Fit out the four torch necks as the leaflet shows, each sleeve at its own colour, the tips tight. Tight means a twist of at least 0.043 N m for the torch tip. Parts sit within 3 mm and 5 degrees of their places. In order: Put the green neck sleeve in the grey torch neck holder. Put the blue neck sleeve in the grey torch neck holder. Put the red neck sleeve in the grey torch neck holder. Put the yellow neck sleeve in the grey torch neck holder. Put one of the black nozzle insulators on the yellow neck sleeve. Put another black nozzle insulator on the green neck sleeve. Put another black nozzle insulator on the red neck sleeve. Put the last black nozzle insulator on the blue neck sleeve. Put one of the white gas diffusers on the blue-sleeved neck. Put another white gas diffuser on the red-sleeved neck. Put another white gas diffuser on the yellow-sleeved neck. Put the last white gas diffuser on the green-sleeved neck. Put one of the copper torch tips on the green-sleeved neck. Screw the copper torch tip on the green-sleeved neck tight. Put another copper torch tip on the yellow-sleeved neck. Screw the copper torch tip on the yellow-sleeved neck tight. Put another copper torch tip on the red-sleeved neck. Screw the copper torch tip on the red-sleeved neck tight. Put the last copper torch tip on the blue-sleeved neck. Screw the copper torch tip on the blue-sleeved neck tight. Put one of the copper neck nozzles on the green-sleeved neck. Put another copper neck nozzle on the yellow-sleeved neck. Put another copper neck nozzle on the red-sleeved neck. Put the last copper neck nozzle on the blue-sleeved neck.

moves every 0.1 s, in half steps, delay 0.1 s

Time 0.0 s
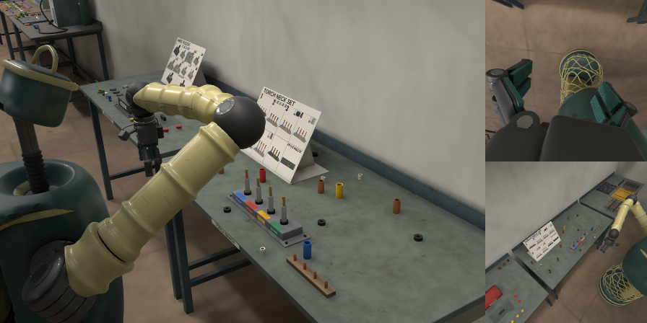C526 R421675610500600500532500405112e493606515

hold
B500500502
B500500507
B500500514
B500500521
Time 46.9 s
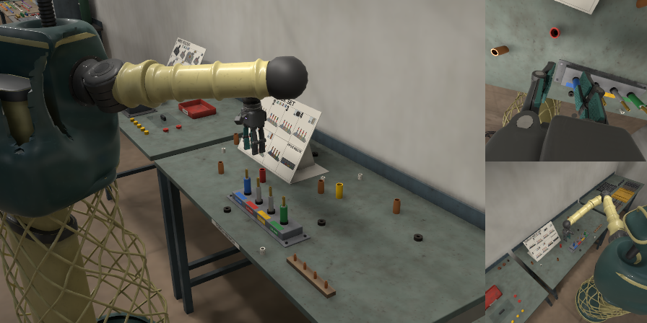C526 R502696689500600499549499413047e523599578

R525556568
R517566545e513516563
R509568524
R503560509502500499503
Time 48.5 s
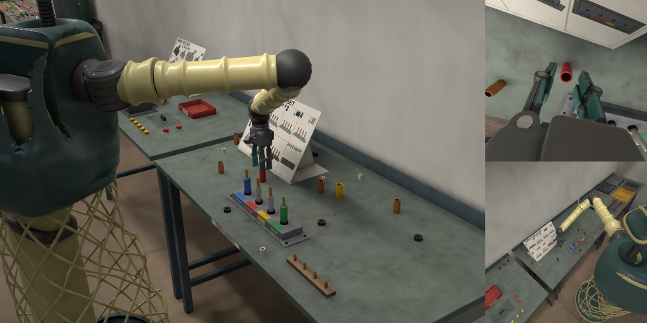C526 R508723706500600500549500413042e529603605

R499530498e501518508
R500524500
R500516500
R500510500
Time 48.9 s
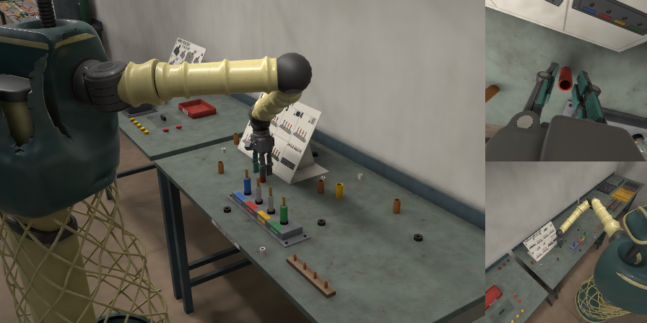C526 R508730706500600500549500413038e529606607

R498506501
R498502501500500500503
R498498501500500500503
R500498500500500500496
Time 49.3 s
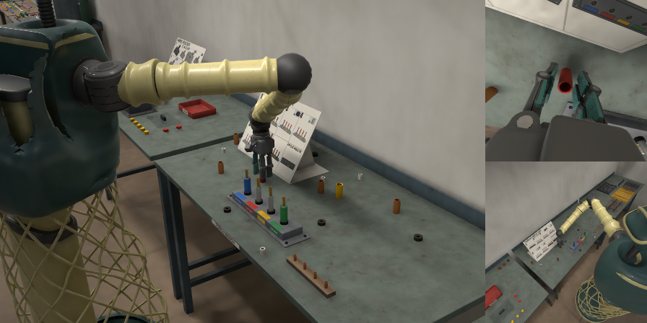C526 R508731706500600500549500413041e529607608

hold
hold
hold
R498500501500500500478
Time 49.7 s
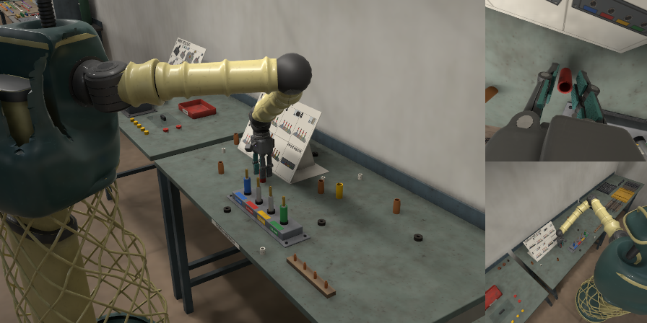C526 R508731705500600500549500413035e529607608

hold
hold
hold
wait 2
R498484501
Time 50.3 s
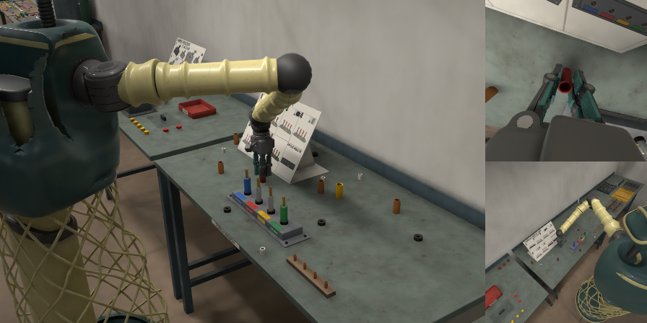C526 R508731706500600500549500413022e529607608

R498466501
R497448499
R497434499
R498414501e494474468
